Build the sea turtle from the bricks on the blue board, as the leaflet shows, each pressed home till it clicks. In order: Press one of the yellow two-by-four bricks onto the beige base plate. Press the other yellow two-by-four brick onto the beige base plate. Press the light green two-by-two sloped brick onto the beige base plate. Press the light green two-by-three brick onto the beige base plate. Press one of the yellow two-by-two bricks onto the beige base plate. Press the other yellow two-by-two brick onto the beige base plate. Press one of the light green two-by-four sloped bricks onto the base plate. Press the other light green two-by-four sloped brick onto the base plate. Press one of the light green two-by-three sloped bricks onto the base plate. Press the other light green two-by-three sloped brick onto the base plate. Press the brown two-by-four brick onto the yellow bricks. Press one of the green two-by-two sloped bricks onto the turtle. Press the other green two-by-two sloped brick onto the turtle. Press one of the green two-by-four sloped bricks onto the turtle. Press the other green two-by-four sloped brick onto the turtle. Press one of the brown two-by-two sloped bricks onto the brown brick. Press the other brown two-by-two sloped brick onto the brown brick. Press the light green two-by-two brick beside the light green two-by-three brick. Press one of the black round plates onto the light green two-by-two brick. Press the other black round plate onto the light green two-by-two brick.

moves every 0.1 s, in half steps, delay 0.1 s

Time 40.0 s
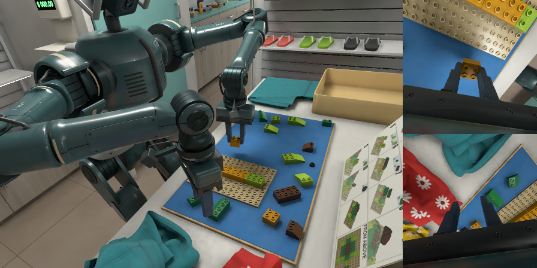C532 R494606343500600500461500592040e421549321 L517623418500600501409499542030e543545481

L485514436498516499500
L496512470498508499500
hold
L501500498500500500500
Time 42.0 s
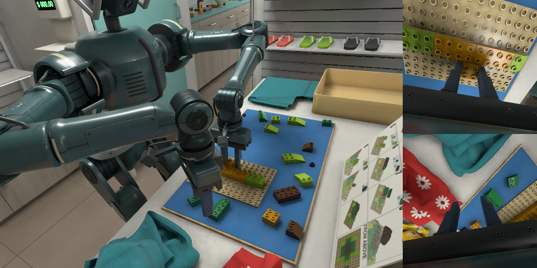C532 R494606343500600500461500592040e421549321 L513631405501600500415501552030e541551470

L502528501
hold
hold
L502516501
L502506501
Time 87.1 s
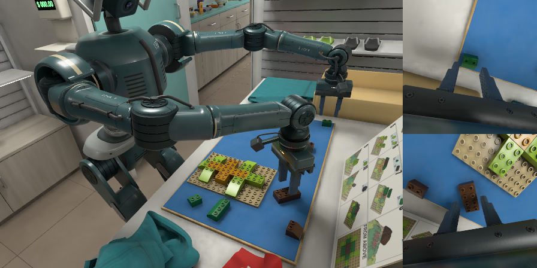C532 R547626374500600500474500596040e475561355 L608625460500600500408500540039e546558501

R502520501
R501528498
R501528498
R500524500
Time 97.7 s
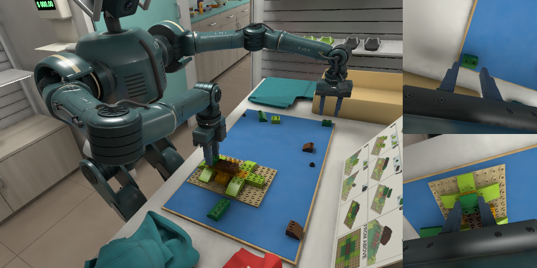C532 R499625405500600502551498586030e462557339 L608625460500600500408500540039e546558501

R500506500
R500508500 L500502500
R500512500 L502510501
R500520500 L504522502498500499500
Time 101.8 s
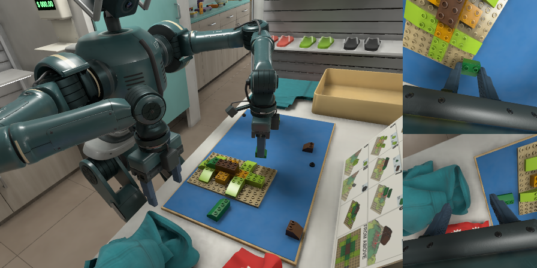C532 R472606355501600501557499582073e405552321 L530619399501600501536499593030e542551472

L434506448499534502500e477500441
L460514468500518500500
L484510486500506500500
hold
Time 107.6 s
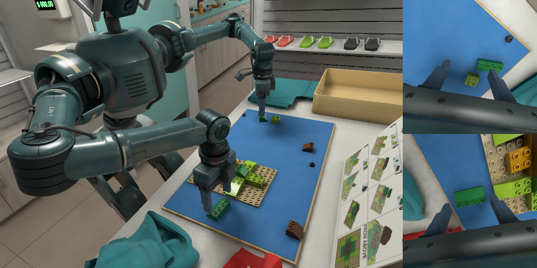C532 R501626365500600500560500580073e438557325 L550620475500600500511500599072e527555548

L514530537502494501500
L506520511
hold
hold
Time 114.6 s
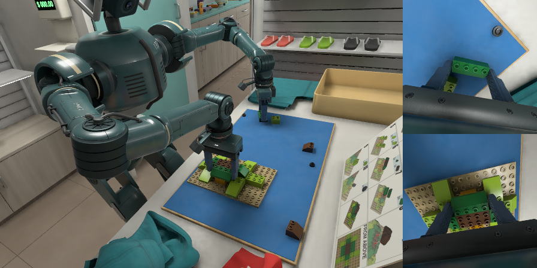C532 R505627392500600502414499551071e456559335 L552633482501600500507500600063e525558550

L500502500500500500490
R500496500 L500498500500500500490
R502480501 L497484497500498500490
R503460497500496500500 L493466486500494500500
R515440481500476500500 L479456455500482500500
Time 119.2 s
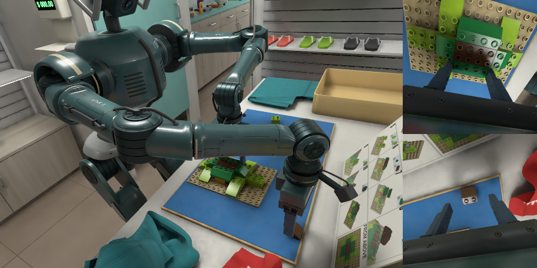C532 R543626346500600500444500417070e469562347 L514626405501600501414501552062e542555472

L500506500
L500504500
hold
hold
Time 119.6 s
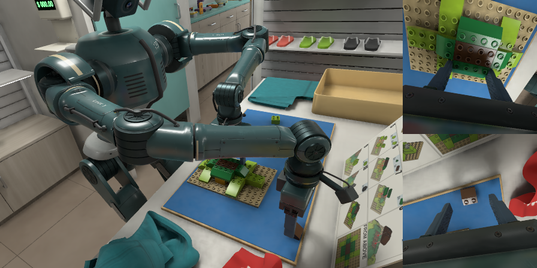C532 R544626346500600500444500417070e469562347 L514626405501600501414500552062e542555472

R500500500
L500500500
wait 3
L500500500500500500510
L500500500500500500508
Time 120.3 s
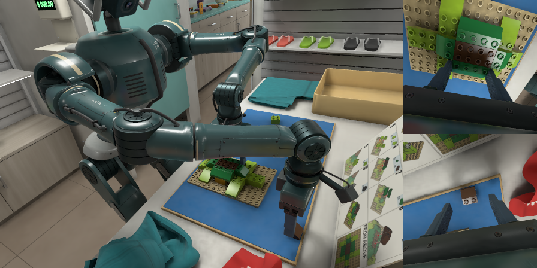C532 R544626346500600500444500417070e469562347 L514626405501600501414500552067e542555472

hold
hold
hold
L500486500
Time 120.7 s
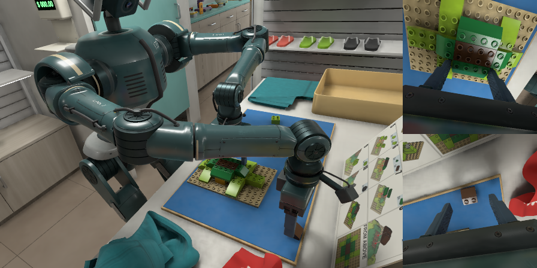C532 R544626346500600500444500417070e469562347 L514626405501600501414500552070e542555472

L502466501501502498500
L523442506501520498500
L551432514500544500500
L588454525499564502500
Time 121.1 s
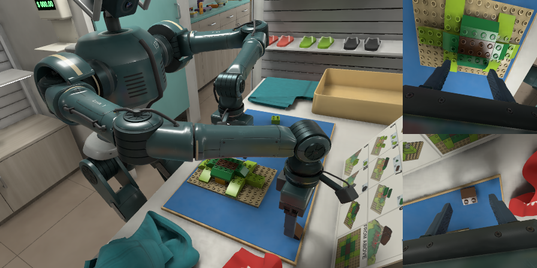C532 R543626346500600500444500417070e469562347 L519616406502600501423501564070e543549476

L614492535500576500500
L629518540502584501500
L634522539502586501500
L632520539500586500500
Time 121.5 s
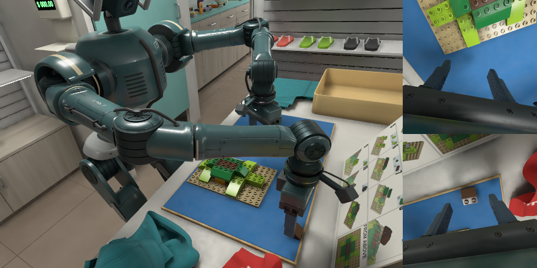C532 R544626346500600500444500417070e469562347 L544617414501600500470500595070e545552488

L631520540500586500500
L627522539500584500500
L622524536501578498500
L591526527501560498500
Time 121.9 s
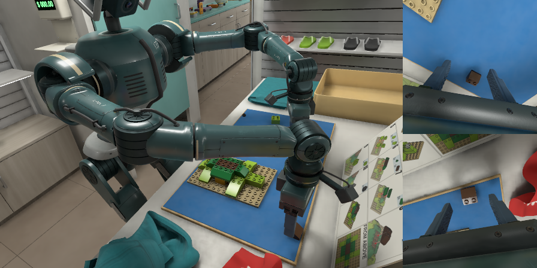C532 R544626346500600500444500417070e469562347 L571621422500600500528500596070e546557492

L553528513501536498500
L522520504501516498500
hold
hold
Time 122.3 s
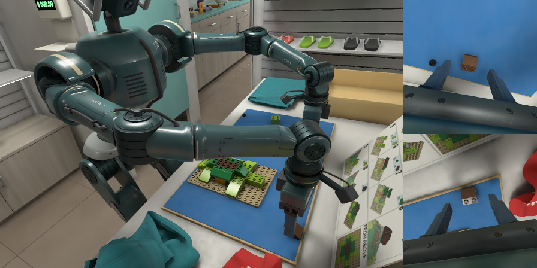C532 R544626346500600500444500417070e469562347 L578625424501600500543499590070e546559491

L500498500500500500500
hold
L500500500
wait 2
L501510498500500500470
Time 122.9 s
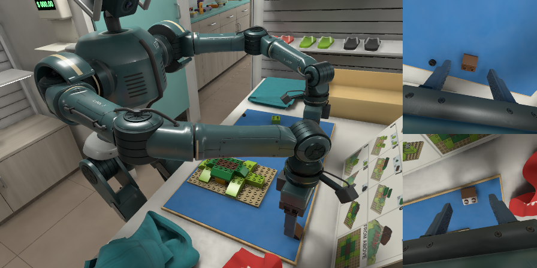C532 R544626346500600500444500417070e469562347 L578625424500600500543499590070e546559491

L502522496499502502500
L502530496
L501532498
L500526500
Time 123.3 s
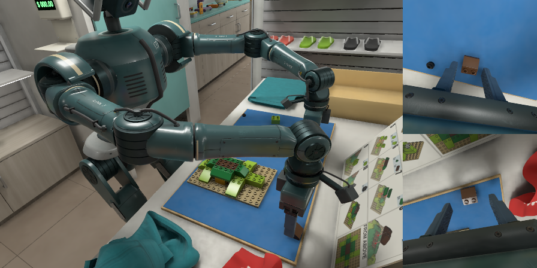C532 R544626346500600500444500417070e469562347 L578631424500600500544500590040e545562490

L500518500
L500510500
hold
hold
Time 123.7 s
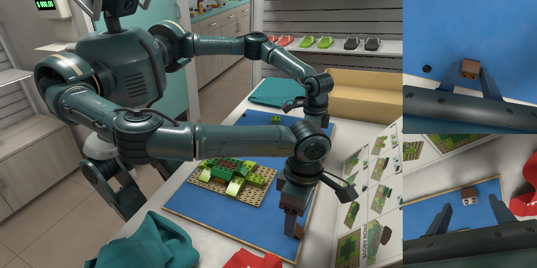C532 R544626346500600500444500417070e469562347 L578633424500600500544500590040e545563489

hold
L500500500498500499460
hold
L500500500500500500500
hold
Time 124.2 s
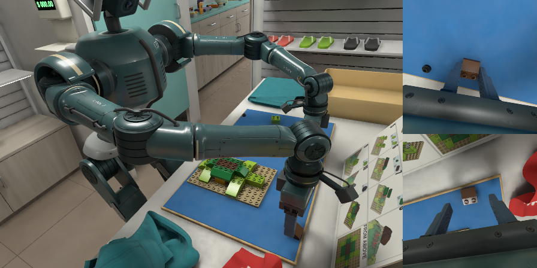C532 R544626346500600500444500417070e469562347 L579633424500600500544500590031e545563490

hold
hold
L496490498
L492472498
L469456490
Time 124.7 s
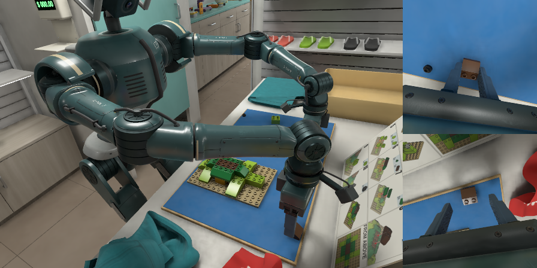C532 R544626346500600500444500417070e469562347 L578631423500600500544500590030e546562490

L429450478500502500500e503466508
L393458464500504500500e500466500
L373472459502506501500
L368484457502506501500
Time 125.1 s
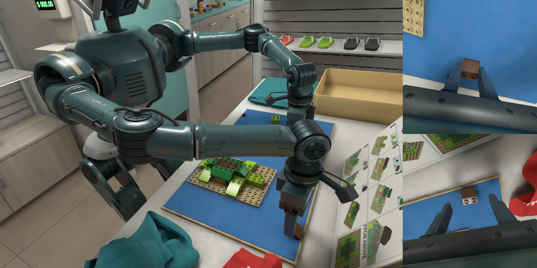C532 R543626346500600500444500417070e469562347 L558622417500600500546500589030e546556490

L366484456500504500500
L364484455500504500500
L364484455499506502500
L368486457
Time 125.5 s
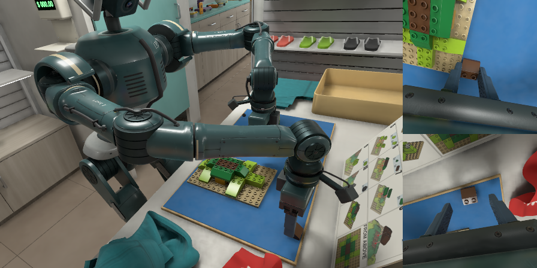C532 R544626346500600500444500417070e469562347 L530619408501600500550500587030e544554481

L372488459499504502500
L392494466500504500500
L428506476
L462510487
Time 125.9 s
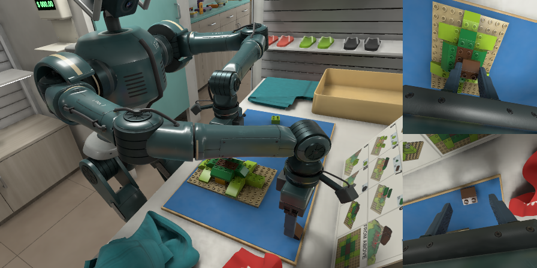C532 R543626346500600500444500417070e469562347 L508618401501600500552499586030e540553468

L485508495
hold
hold
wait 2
R500500500500500500470 L503504499502500501500
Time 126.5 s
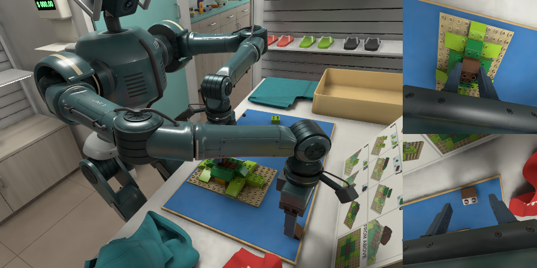C532 R544626346500600500444500417070e469562347 L506619400501600500552500586030e540554466

L503508499501500503500
L502508501
L502508501
L500508500
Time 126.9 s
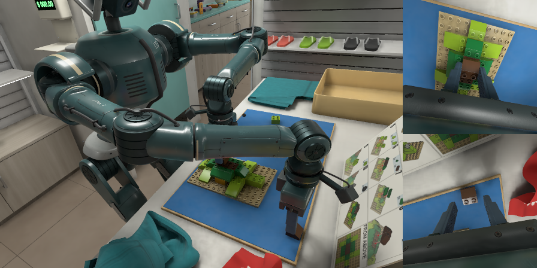C532 R544626346500600500444500417042e469562347 L506620400499600500552500586030e540555467

R500502500 L500508500
R503510499 L500514500
R505520498 L500522500
R504528500 L500524500
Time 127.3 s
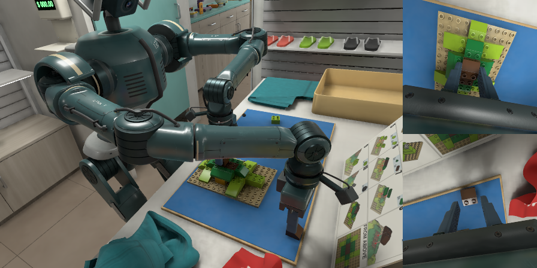C532 R544628346500600500445500417040e469563348 L506622400500600500552500586030e540556467

R503532499 L500526500
R502528496 L500528500
R502520496 L500526500
R503512499 L500516500e500500500
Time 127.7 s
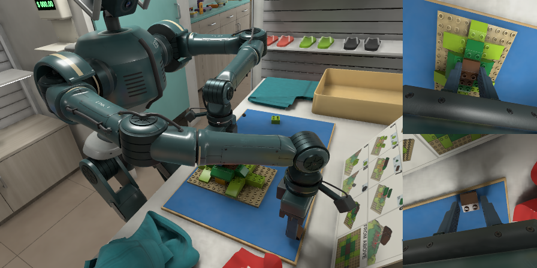C532 R544633346500600500444500417040e470566349 L506622400500600500552500586030e540556466

L500504500
L500502500
hold
hold
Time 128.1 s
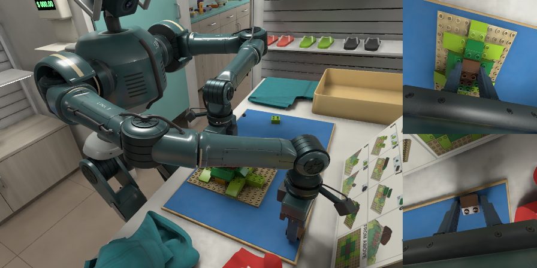C532 R544634346500600500445500417040e470566349 L506622400500600500552500586030e540555466

hold
R500500500500498500460 L500502500500500500510
hold
R500500500500500500500
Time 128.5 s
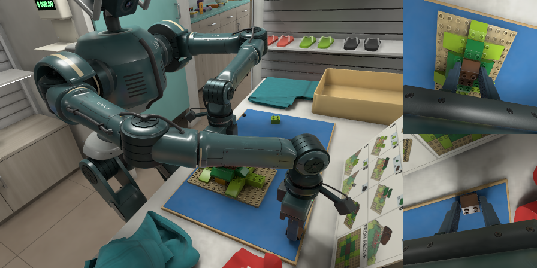C532 R544634346500600500445500416031e470566349 L506622400500600500552500586040e540555466

hold
L500496500
L500480500
R500498500 L504456502500496500500
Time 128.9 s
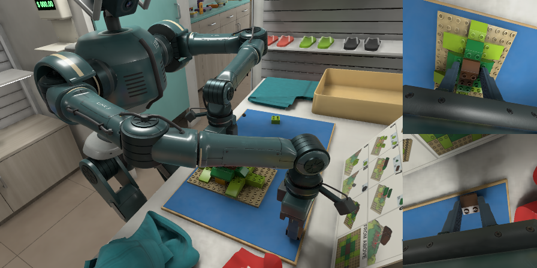C532 R544634346500600500445500417030e470566349 L506621400500600500552500586040e540554467

R497482503 L510424511500480500500
R492464512 L520406524502460501500
R474450541500498500500 L545440556502442501500
R455446574 L568490586500432500500
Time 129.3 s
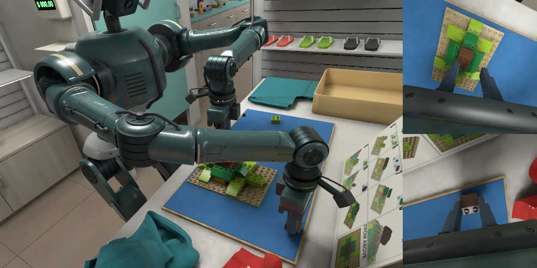C532 R542627349500600500445500416030e467562345 L511605406500600500528500596040e542546474

R440454598499498502500 L583520606500426500500
R431466611499496502500 L586526610500424500500e514506632
R426474618 L587528608502424501500
R426474618502496501500 L587528608502424501500
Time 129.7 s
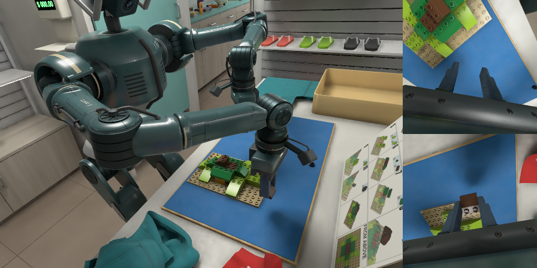C532 R528619371500600499447500415030e461557339 L529610428499600500474500597040e545548501

R429476617 L586528610501422498500
R434480610501498503500 L586528610501422498500
R448492584501498503500 L587526608500424500500
R466504555 L585526607502424501500e465514592
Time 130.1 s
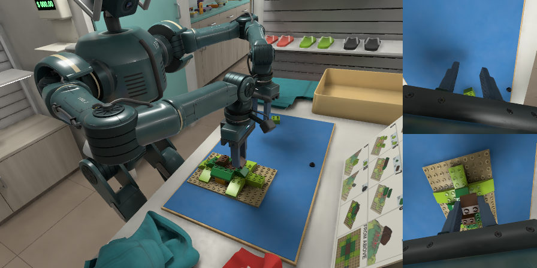C532 R515615393500600500449500414030e462555340 L547616451500600499426500568040e540553525

R484508526 L582528604503426499500e464512578
L577530597501432498500e466508559
Re504498502 L556536570501452498500e476512537
R500500500 L532534537500474500500
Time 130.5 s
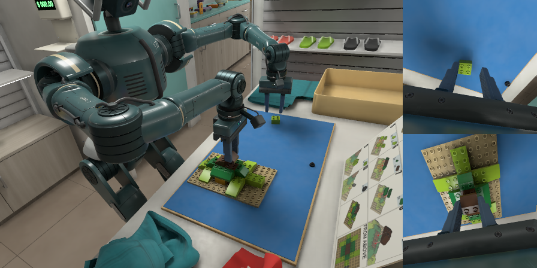C532 R513616396499600500449500414030e462556340 L562622470500600500404500527040e534555539

L511522514500490500500
hold
hold
hold
hold
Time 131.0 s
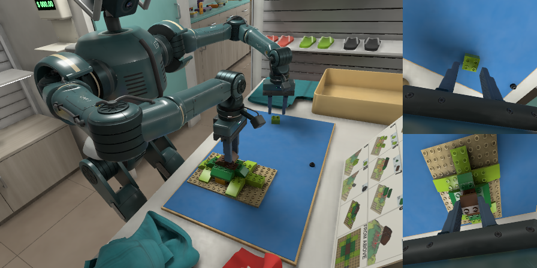C532 R513616396499600501449500414030e462555340 L563625472500600500403500522040e533556539

hold
L499500497
hold
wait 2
R502506501
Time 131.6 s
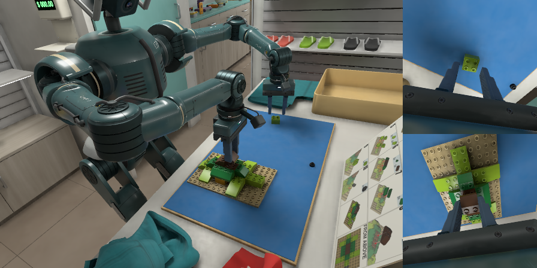C532 R513616396499600501449500414030e462555340 L563625472500600500403500523040e533556539

R504512502
R501516503
R499516502
R499516502
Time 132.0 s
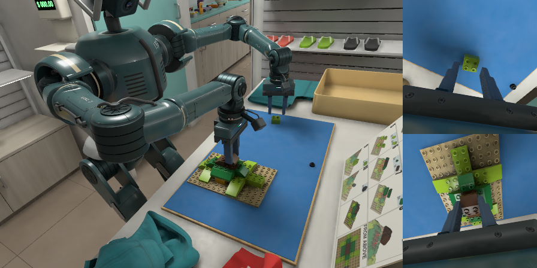C532 R513619397499600500449500414030e463556341 L563625472500600500403500523040e533556539

R500514500
R500510500
R500506500
R500506500
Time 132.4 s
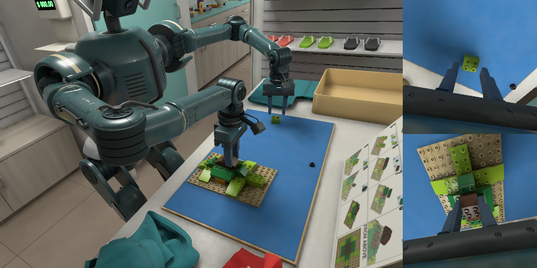C532 R513621397499600501449500414030e463558341 L563625472500600500403500523040e533556539

R500508500
R498514499 L499510502
R498522499 L499520502
R498530499 L499530502
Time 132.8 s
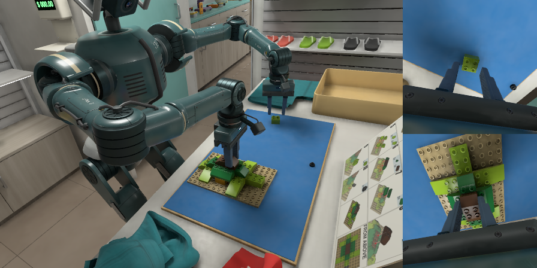C532 R513621397499600500449500414030e463558341 L563627472500600500403500523040e533556539

R498536499 L500532500
L502528501
L503520499
R498524499
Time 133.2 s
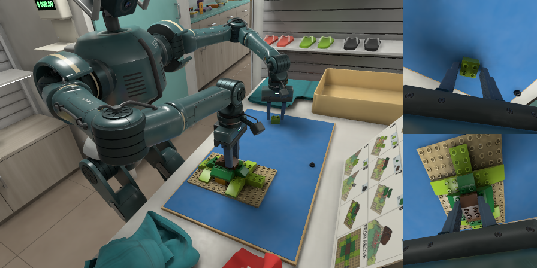C532 R513621397500600500449500414030e463558341 L563632472500600500403500523040e534558539

R498514499
R500504500
L500498500501500498500
hold
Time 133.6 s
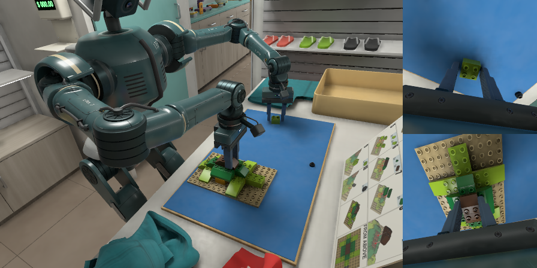C532 R513622397499600500449500414030e463558341 L563633472500600500403500523040e534558539

hold
hold
hold
L502502501
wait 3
R500502500501500503510 L500502500500500500460
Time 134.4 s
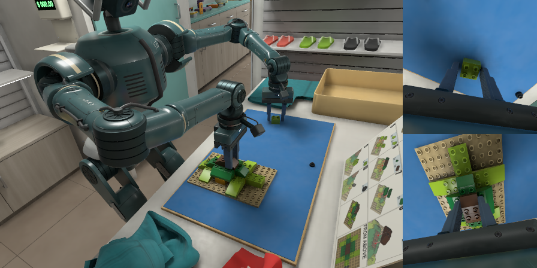C532 R513622397499600500449500414030e463558341 L563633472501600500403501523040e534558539

R500502500501500503508
R500502500500500500500
hold
hold
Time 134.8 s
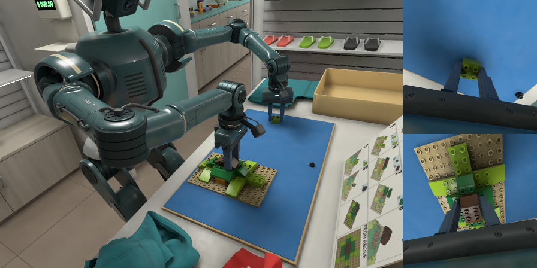C532 R513623397499600501449500414038e463559341 L563633472501600500403500523030e534558539

hold
R500490500 L501492498500498500500
R502474501498500499500 L500476496
R495450496 L489462475500490500500
R483424488 L478456443499476502500
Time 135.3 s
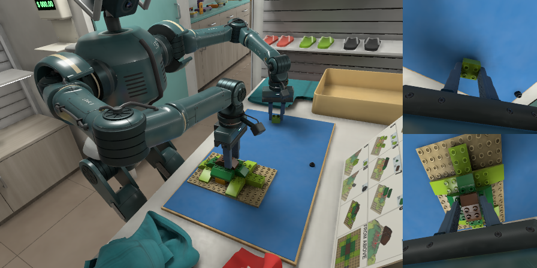C532 R513619397499600500449500414038e463556340 L563630472501600500402501521030e534557538

R463422465501502498500 L466462412499464502500
R437448436 L458478390500456500500e540486417
R418474416500504500500 L453492382500450500500e540486398
R412488409 L454496380500448500500
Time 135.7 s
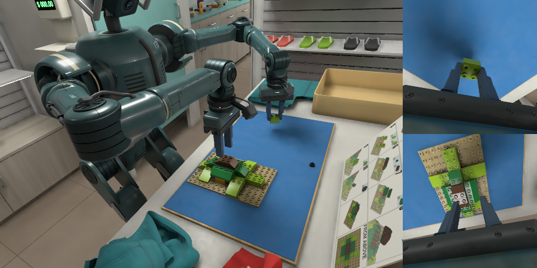C532 R503606387500600500448500415038e448550330 L555623453500600500400500494030e542554522

R412490409499502502500e380498449 L456494381499448502500
R412490409499502502500 L456494381499450502500
R412494413499504502500 L453496382498450499500
R415496417 L453496382498448499500
